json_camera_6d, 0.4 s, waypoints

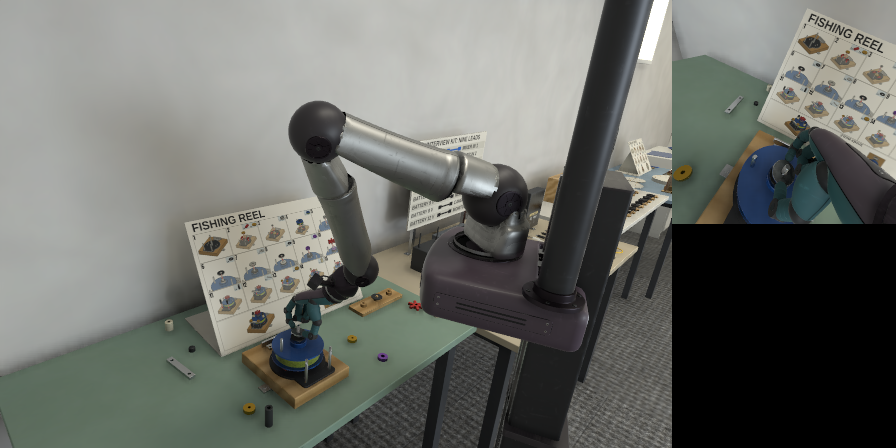R -90 260 1063, -27 95 14, -69 -29 66, 18, tips 17 23 107, 17 69 107, 6 44 66, -10 41 59, -22 40 54. Base. Camera 732, 6 -93 -35
{"arm": {"position": [-0.090, 0.260, 1.063], "rotation": [-0.670, -0.077, -0.738, -0.692, -0.294, 0.659], "gripper": 0.018, "thumb": [0.017, 0.023, 0.107], "index": [0.017, 0.069, 0.107], "middle": [0.006, 0.044, 0.066], "ring": [-0.010, 0.041, 0.059], "little": [-0.022, 0.040, 0.054]}, "base": [0.000, 0.000, 0.000]}

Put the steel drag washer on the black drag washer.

{"arm": {"position": [-0.090, 0.269, 1.067], "rotation": [-0.670, -0.077, -0.738, -0.692, -0.294, 0.659], "gripper": 0.016, "thumb": [0.017, 0.025, 0.106], "index": [0.018, 0.065, 0.106], "middle": [0.006, 0.044, 0.066], "ring": [-0.010, 0.042, 0.059], "little": [-0.021, 0.040, 0.053]}, "base": [0.000, 0.000, 0.000]}
